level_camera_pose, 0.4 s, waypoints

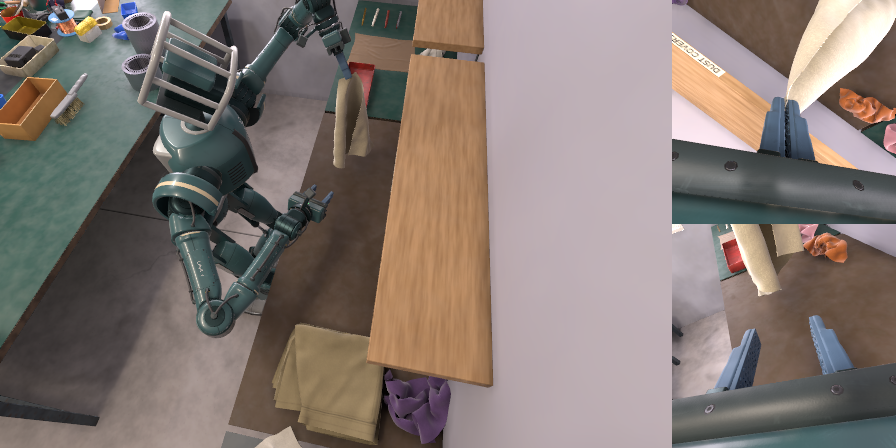R -44 950 707, 43 34 84, 89 0 -45, 50. L 34 686 941, 41 83 -39, 3 41 91, 2. Base. Camera 1929, 0 85 53, 100 0 0
R489738427543534584589500455050 L508672485541583461503541591002 B500500500

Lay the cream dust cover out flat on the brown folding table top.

R490737431542530585589500455050 L509672486545581463485548586004
